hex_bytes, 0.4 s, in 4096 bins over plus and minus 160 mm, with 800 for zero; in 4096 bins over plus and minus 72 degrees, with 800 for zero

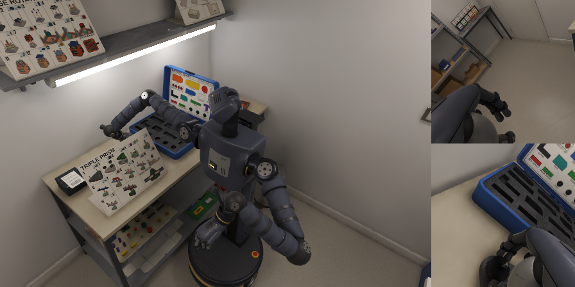R -544 1158 1356, 0 100 0, 55 0 83, 36, tips 15 21 125, 24 72 126, 6 73 125, -10 40 66, -22 40 59. L -14 946 553, 1 100 0, 87 0 50, 21, tips 15 -29 125, 24 -65 125, 7 -65 125, -10 -41 66, -21 -39 60. Base. Camera 1192, 1 64 77, 100 -2 0

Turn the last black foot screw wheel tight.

8098027FE7FE7FE957D1F81D9337AD7F578B7DD80078B7D08008007D980D7FF7E2800800800800800800C68800800800800800800800800800800800800800800800800800800
